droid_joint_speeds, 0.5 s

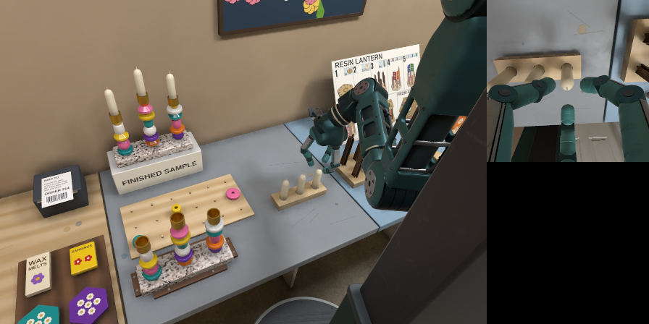R joints 9 -5 110 40 -99 102, 358 26 121, 0 -1 -100, -22 -98 1, 36, tips 0 -26 153, 23 13 153, -23 13 152. Torso joints 827. Base. Camera -283 315 730, 73 -7 -68, -7 -100 3

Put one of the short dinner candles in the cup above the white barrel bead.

[0.00, -0.02, -0.26, -0.02, 0.22, -0.18, 0.78, 0.000, 0.003, 0.000, -0.003, -0.001, 0.000, 0.002, -0.002, 0.000, 0.000, 0.000, 0.000, 0.000]
